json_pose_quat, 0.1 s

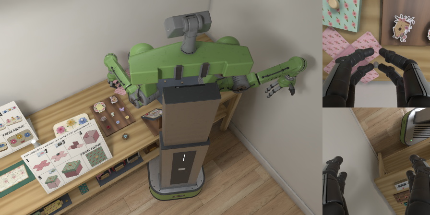R 79 -609 273, 0 0 -100, 0 100 0, 126, tips 18 -74 147, 18 74 147, -18 74 147, -18 -74 147. L 392 384 90, 1 -1 -100, -43 90 -1, 8, tips 18 12 146, 18 -12 146, -18 -12 147, -18 12 146. Base. Camera -792 218 1602, 54 -7 -84, -12 -99 0
{"right": {"position": [0.079, -0.609, 0.273], "rotation": [0.001, 0.000, 1.000, -0.002], "gripper": 0.126, "thumb": [0.018, -0.074, 0.147], "index": [0.018, 0.074, 0.147], "middle": [-0.018, 0.074, 0.147], "ring": [-0.018, -0.074, 0.147]}, "left": {"position": [0.392, 0.384, 0.090], "rotation": [0.002, -0.219, 0.976, -0.006], "gripper": 0.008, "thumb": [0.018, 0.012, 0.146], "index": [0.018, -0.012, 0.146], "middle": [-0.018, -0.012, 0.147], "ring": [-0.018, 0.012, 0.146]}, "base": [0.000, 0.000, 0.000]}

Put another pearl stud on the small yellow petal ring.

{"left": {"position": [0.364, 0.434, 0.091], "rotation": [0.001, -0.219, 0.976, -0.002], "middle": [-0.018, -0.011, 0.146], "ring": [-0.018, 0.010, 0.145]}}
